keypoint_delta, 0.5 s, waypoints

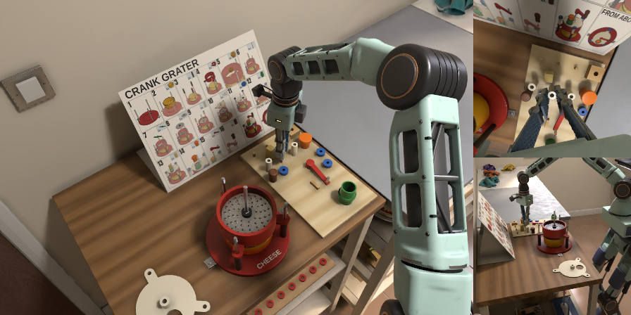R 84 819 708, 0 100 0, 40 0 92, 17. Base. Camera 889, -4 77 64, 100 5 0

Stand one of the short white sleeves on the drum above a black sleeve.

R457420455497500506502500493 B500500500
